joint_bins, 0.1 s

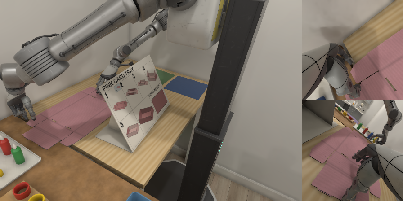R joints 48 32 -86 90 86 -24 -42, 502 14 28, -1 17 -98, -3 98 17, 104, tips 9 -10 133, 25 112 135, 7 113 135, -11 113 131. L joints 35 49 -58 72 57 -54 31, 613 422 31, -43 -1 -91, -91 -1 43, 42, tips 12 -11 130, 16 -91 132, 7 -47 80, -11 -43 71. Torso joints 940. Base. Camera -196 785 630, 40 -74 -54, -86 -51 7

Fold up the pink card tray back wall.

128 128 128 128 128 128 128 255 128 128 128 128 128 128 128 128 128 128 128 128 128 127 128 127 128 128 128 105 128 128 128 128 128 128 128 128 128 128 128 128 128 128 128 128
